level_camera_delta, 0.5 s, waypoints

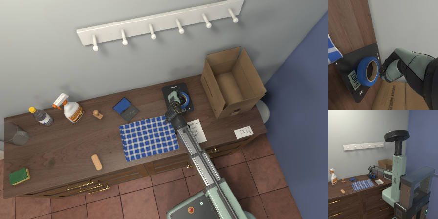R 98 1299 596, 56 76 33, -51 0 86, 0, tips 14 40 123, 22 53 126, 4 53 125, -12 54 122. Camera 2218, 0 93 38, 100 0 0

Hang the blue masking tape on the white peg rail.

R518524481500500500537t501481501i500520500m500519500r500519500
